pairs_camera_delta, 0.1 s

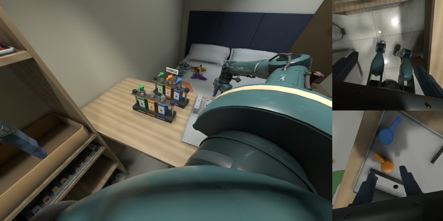R 346 -88 757, -2 71 71, 29 68 -67, 46. L -295 114 190, 0 71 71, 71 -50 50, 110. Base. Head -45 45. Camera 546, 0 -71 -71

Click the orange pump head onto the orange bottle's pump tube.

R: position x=+0 y=+3 z=+3 | L: position x=+0 y=+0 z=+0 | base forward=+0 left=+0 turn_left=+0.0 | head pan=+0.1 tilt=+0.0
